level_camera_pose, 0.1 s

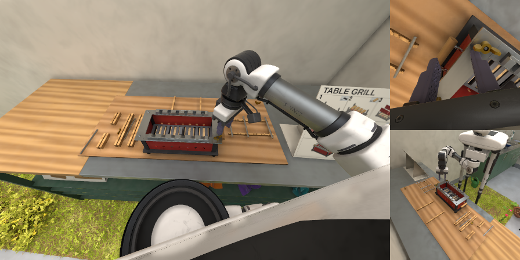R 108 379 297, -1 100 0, -71 0 -70, 41. Base. Head -16 53. Camera 535, 0 80 60, 100 0 0
R527595324499600500429500430041 B500500500 E500500

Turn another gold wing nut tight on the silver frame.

R530595320499600500437500422040 E501500
